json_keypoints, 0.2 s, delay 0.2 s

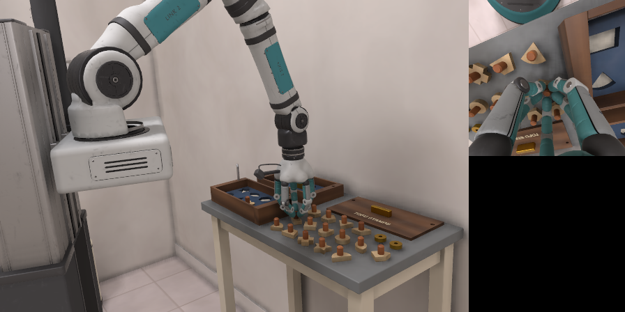R 495 181 36, -1 0 -100, 79 61 0, 18, tips 0 -17 146, 16 -5 146, 10 13 147, -10 14 146, -16 -5 146. Base. Camera 136 -840 463, 19 95 -24, 97 -21 -8
{"arm": {"points": [495.6, 181.1, 155.9, 480.0, 169.4, 36.0, 509.8, 192.6, 35.8], "thumb": [0.0, -16.8, 146.3], "index": [16.4, -5.3, 146.4], "middle": [10.0, 13.3, 146.5], "ring": [-10.0, 14.0, 146.4], "little": [-15.8, -5.1, 146.4]}, "base": [0.0, 0.0, 0.000]}

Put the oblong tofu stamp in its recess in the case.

{"arm": {"points": [495.7, 180.9, 153.4, 487.4, 174.8, 33.5, 503.2, 187.1, 33.4], "thumb": [0.0, -13.5, 146.4], "index": [9.1, -3.5, 146.5], "middle": [7.5, 10.3, 146.8], "ring": [-6.2, 8.8, 146.6], "little": [-8.7, -2.4, 146.6]}, "base": [-0.1, -0.1, 0.000]}
